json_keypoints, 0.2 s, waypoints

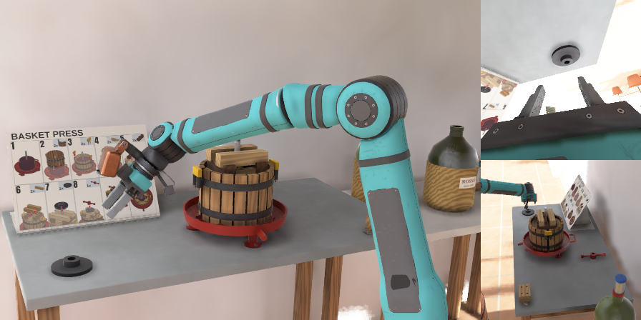R 731 424 141, 15 66 -73, -97 23 0, 64. Base. Camera -639 972 660, 80 -55 -26, -56 -83 4
{"arm": {"points": [712.4, 343.9, 228.9, 771.7, 414.1, 141.0, 690.0, 433.2, 141.2]}, "base": [0.0, 0.0, 0.000]}

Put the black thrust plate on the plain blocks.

{"arm": {"points": [702.8, 394.6, 182.1, 763.6, 464.7, 95.1, 682.2, 485.2, 95.3]}, "base": [0.0, 0.2, 0.000]}
